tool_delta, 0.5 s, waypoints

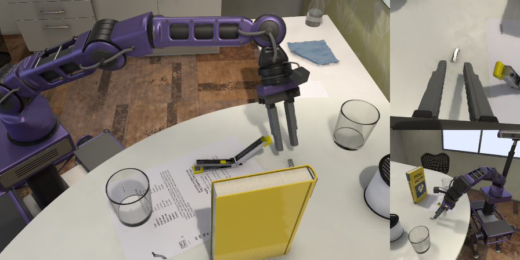R 186 565 500, 20 84 -51, -93 0 -37, 26. Camera 605, -2 72 69, 100 3 0

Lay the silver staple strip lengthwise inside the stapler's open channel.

R506500512500501499500
